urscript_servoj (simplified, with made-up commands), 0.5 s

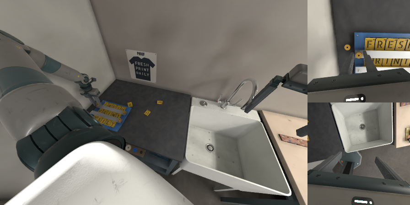R joints 115 36 -93 114 -67 92 -102, 504 -138 416, 0 0 -100, 0 -100 0, 128. L joints 8 104 -65 88 -63 35 5, 256 778 46, 0 0 -100, 50 -86 0, 35. Torso joints 861. Base. Head 39 48. Camera 116 52 704, 52 42 -75, 63 -78 0
right: servoj([2.0086, 0.6242, -1.6275, 1.9938, -1.1659, 1.6070, -1.7736])
right: rq_move(0)
left: servoj([0.1332, 1.8128, -1.1375, 1.5416, -1.1031, 0.6195, 0.0906])
left: rq_move(186)
set_torso([0.861])
set_base([0.000, 0.000, 0.0000])
set_head([0.6800, 0.8403])

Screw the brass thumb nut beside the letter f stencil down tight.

right: servoj([2.0087, 0.6230, -1.6273, 1.9930, -1.1655, 1.6072, -1.7733])
left: servoj([0.1313, 1.8121, -1.1346, 1.5387, -1.1002, 0.6214, 0.1293])
left: rq_move(229)
set_base([0.000, 0.000, 0.0002])
